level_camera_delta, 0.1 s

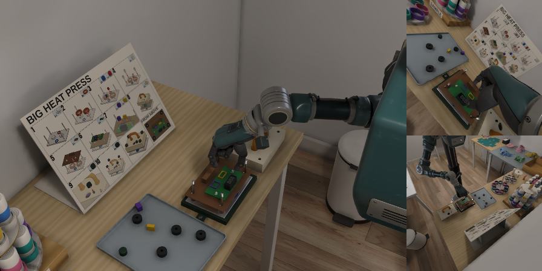R 54 895 892, 0 100 0, -98 0 19, 24, tips 15 21 125, 15 78 126, 6 43 74, -10 40 66, -22 39 60. Base. Camera 1024, -1 66 75, 100 1 0

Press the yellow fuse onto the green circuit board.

R488491493500480501488t500507500i500487500m500500500r500500500l500500500 B500500500
